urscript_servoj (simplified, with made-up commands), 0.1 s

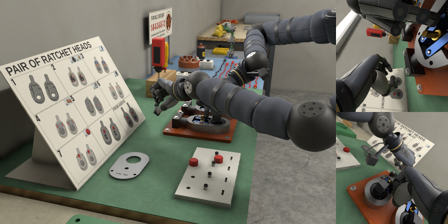R joints 68 58 -91 132 12 -63 89, 502 -146 44, 32 17 -93, 94 9 34, 0, tips 22 44 80, 17 47 124, 6 44 74, -10 41 66, -22 39 59. L joints 66 5 -74 68 62 -26 -46, 663 -171 60, 68 -25 -69, 10 96 -26, 5, tips 18 -33 106, 18 -62 108, 7 -44 74, -10 -40 66, -22 -39 59. Torso joints 681. Base. Camera 681 778 422, -6 -93 -37, -100 6 0
right: servoj([1.1920, 1.0178, -1.5832, 2.3058, 0.2095, -1.1029, 1.5537])
right: rq_move(255)
right: set_thumb([0.022, 0.044, 0.080])
right: set_index([0.017, 0.047, 0.124])
right: set_middle([0.006, 0.044, 0.074])
right: set_ring([-0.010, 0.041, 0.066])
right: set_little([-0.022, 0.039, 0.059])
left: servoj([1.1572, 0.0890, -1.2967, 1.1798, 1.0805, -0.4511, -0.8095])
left: rq_move(243)
left: set_thumb([0.018, -0.033, 0.106])
left: set_index([0.018, -0.062, 0.108])
left: set_middle([0.007, -0.044, 0.074])
left: set_ring([-0.010, -0.040, 0.066])
left: set_little([-0.022, -0.039, 0.059])
set_torso([0.681])
set_base([0.000, 0.000, 0.0000])

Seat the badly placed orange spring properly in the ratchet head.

right: servoj([1.1904, 1.0234, -1.5838, 2.3042, 0.2097, -1.0962, 1.5522])
right: set_index([0.017, 0.047, 0.125])
right: set_ring([-0.010, 0.040, 0.067])
left: servoj([1.1576, 0.0879, -1.2970, 1.1780, 1.0817, -0.4509, -0.8106])
left: rq_move(242)
left: set_thumb([0.018, -0.032, 0.107])
set_base([0.000, 0.000, -0.0001])
